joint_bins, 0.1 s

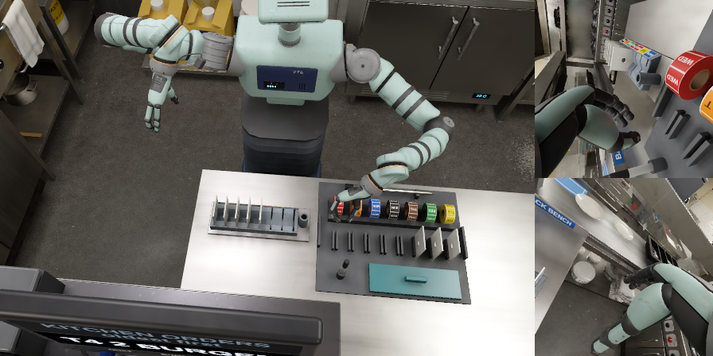R joints 132 95 -75 118 -131 131 -157, 396 -300 363, 0 0 -100, 92 -38 0, 81, tips 13 -10 103, 18 89 104, 3 90 105. L joints 53 63 -27 108 108 -72 -34, 541 189 125, 54 -4 -84, 0 100 -5, 16, tips 13 -25 104, 20 -54 105, 6 -54 105. Torso joints 231. Base. Camera 1071 10 1249, -50 -4 -87, -8 100 0

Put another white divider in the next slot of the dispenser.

127 128 128 128 128 127 129 255 128 128 128 128 128 128 128 128 128 121 132 137 120 139 122 114 51 128 128 128 128 128 128 128 128 128 129 128 128 128
